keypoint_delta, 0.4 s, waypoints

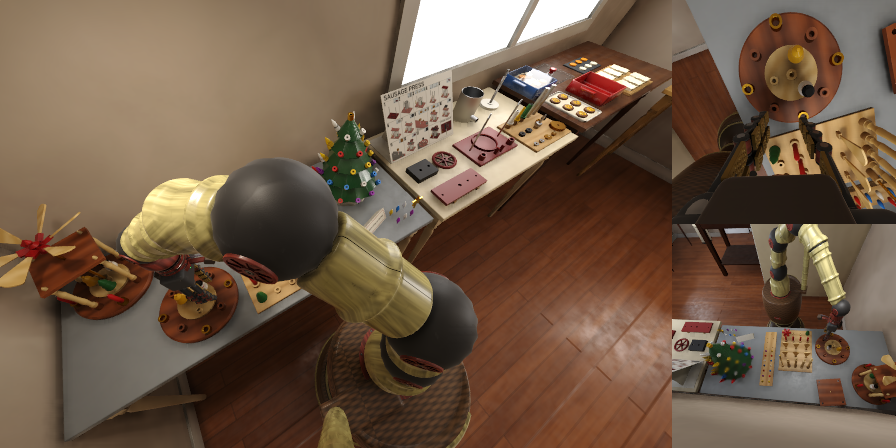R -375 701 233, 0 100 1, -29 -1 96, 48. Base. Camera 1589, 0 84 55, 100 0 0

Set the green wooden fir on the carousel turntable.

R599519505516499506490500495 B500500500
